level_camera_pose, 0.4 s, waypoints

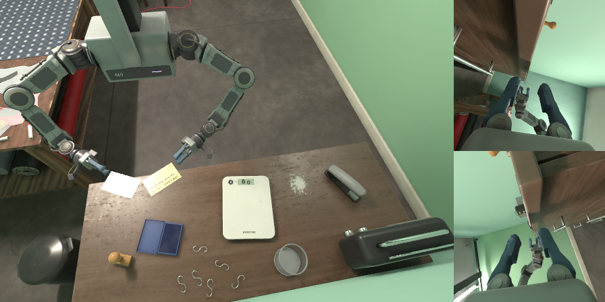R -509 830 398, 87 9 -48, -8 100 4, 30. L -211 830 448, -66 9 -75, -6 -100 -7, 30. Base. Camera 838, -1 86 50, 100 1 0
R373707349587509452492600504030 L447707362434509425494400493030 B500500500

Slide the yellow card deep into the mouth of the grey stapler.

R380709346587509451492600505030 L442709356435509425494400493030
